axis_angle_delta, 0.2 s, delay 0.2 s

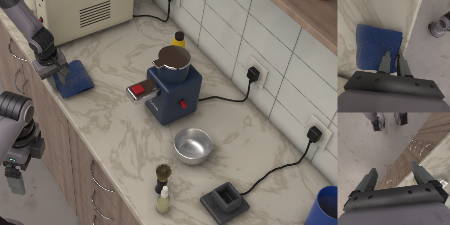R 341 6 291, 0 0 -100, 0 100 0, 94. L 217 513 24, 12 14 -98, -69 -70 -18, 22. Camera 694 -586 1277, -6 65 -76, 98 19 9

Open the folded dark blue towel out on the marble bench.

right position: 0.1 0.1 0.0; rotation: -0.81 0.58 0.00 0.1
left position: 0.4 0.5 -0.3; rotation: -0.83 0.55 0.03 0.7; gripper: 0.8
